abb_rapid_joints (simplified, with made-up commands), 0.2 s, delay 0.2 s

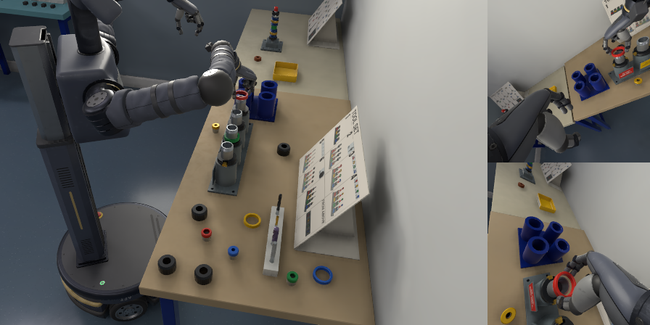R joints 113 26 -105 104 76 -62 65, 549 -10 180, 0 0 -100, 94 34 0, 46, tips 15 15 124, 24 75 125, 6 76 125, -10 43 56, -22 42 51. L joints -28 103 63 123 101 -80 31, 420 300 303, 0 0 -100, -96 26 0, 46, tips 15 -16 124, 24 -77 125, 6 -78 125, -10 -40 66, -21 -39 59. Torso joints 600. Base. Camera 108 -1230 937, 28 71 -65, 95 -31 6
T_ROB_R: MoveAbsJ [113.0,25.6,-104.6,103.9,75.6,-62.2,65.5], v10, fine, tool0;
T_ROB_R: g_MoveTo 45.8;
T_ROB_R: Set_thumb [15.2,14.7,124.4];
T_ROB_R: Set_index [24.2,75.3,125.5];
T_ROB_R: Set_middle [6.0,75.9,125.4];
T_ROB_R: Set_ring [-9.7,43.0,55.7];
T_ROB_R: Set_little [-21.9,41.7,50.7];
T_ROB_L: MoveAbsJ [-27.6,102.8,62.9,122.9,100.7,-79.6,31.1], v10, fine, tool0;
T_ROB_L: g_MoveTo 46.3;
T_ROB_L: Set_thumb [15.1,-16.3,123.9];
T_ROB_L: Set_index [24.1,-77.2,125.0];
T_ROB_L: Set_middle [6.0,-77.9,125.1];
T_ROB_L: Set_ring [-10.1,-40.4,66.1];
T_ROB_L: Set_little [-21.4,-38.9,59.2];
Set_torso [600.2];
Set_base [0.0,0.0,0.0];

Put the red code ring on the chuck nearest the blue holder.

T_ROB_R: MoveAbsJ [109.6,25.3,-106.8,104.9,70.3,-60.1,68.8], v150, fine, tool0;
T_ROB_R: g_MoveTo 31.4;
T_ROB_R: Set_thumb [16.3,37.9,120.3];
T_ROB_R: Set_index [22.8,63.2,123.2];
T_ROB_R: Set_middle [5.8,63.4,122.1];
T_ROB_R: Set_ring [-9.9,42.4,55.8];
T_ROB_R: Set_little [-21.6,41.7,50.7];
T_ROB_L: g_MoveTo 46.6;
T_ROB_L: Set_thumb [15.0,-16.4,124.0];
T_ROB_L: Set_index [24.1,-77.1,125.0];
T_ROB_L: Set_middle [6.0,-78.3,124.9];
T_ROB_L: Set_little [-20.6,-39.0,59.4];
